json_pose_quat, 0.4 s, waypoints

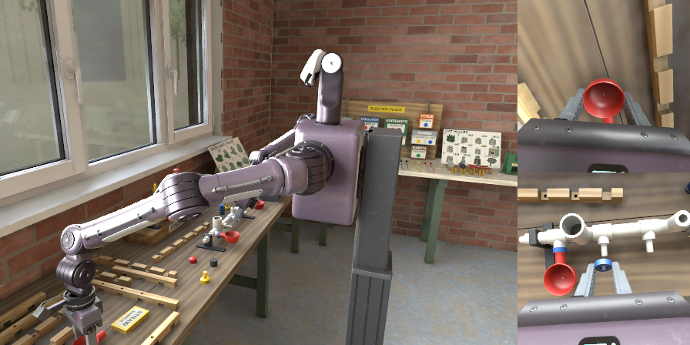R 447 -257 95, 42 0 -91, 0 -100 0, 26. L 550 495 26, 0 0 -100, 92 -38 0, 58. Base. Camera -91 1075 692, 31 -91 -27, -95 -32 2
{"right": {"position": [0.447, -0.257, 0.095], "rotation": [0.002, -0.977, 0.001, -0.214], "gripper": 0.026}, "left": {"position": [0.550, 0.495, 0.026], "rotation": [0.001, 0.832, 0.555, 0.000], "gripper": 0.058}, "base": [0.000, 0.000, 0.000]}

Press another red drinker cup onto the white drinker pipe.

{"right": {"rotation": [0.001, -0.976, 0.001, -0.216], "gripper": 0.000}, "left": {"position": [0.550, 0.494, 0.042], "gripper": 0.049}}
